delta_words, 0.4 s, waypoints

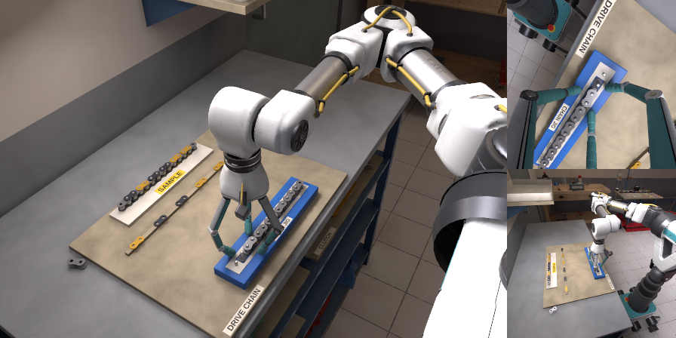R -29 647 534, 0 100 -1, -86 1 51, 50, tips 0 -28 200, 29 17 199, -28 16 199. Base. Camera 694, -2 65 76, 100 3 0

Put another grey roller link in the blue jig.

R right 0 close 9t500501500i493496500m504498500 B500500500
